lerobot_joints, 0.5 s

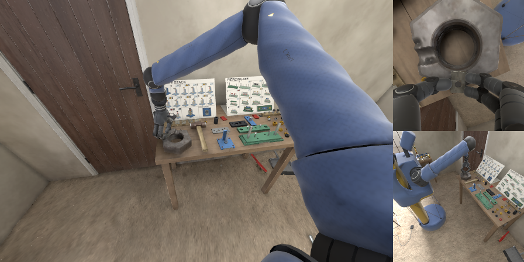R joints 118 12 -126 96 -57 25 25, 788 16 859, -1 2 -100, -84 54 2, 23, tips 0 -24 158, 15 22 160, -15 22 160. Torso joints 551. Base. Head -14 38. Camera 140 -24 1379, 76 -19 -62, -24 -97 0
{"j1.pos": 118.3, "j2.pos": 12.2, "j3.pos": -125.9, "j4.pos": 95.8, "j5.pos": -57.1, "j6.pos": 25.3, "j7.pos": 24.9, "grip.pos": 15, "thumb_x.pos": 0.0, "thumb_y.pos": -24.3, "thumb_z.pos": 158.4, "index_x.pos": 15.2, "index_y.pos": 21.7, "index_z.pos": 159.8, "middle_x.pos": -15.2, "middle_y.pos": 21.6, "middle_z.pos": 160.2, "t1.pos": 551.2, "forward.pos": 0.0, "left.pos": 0.0, "turn_left.pos": 0.0, "pan.pos": -13.9, "tilt.pos": 38.0}

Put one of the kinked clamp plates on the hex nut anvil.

{"j1.pos": 118.3, "j2.pos": 12.2, "j3.pos": -125.9, "j4.pos": 95.8, "j5.pos": -57.1, "j6.pos": 25.3, "j7.pos": 24.8, "grip.pos": 15, "thumb_x.pos": 0.0, "thumb_y.pos": -24.8, "thumb_z.pos": 158.5, "index_x.pos": 15.2, "index_y.pos": 22.2, "index_z.pos": 159.8, "middle_x.pos": -15.2, "middle_y.pos": 22.1, "middle_z.pos": 160.2, "t1.pos": 551.2, "forward.pos": 0.1, "left.pos": 0.0, "turn_left.pos": 0.0, "pan.pos": -13.9, "tilt.pos": 38.0}
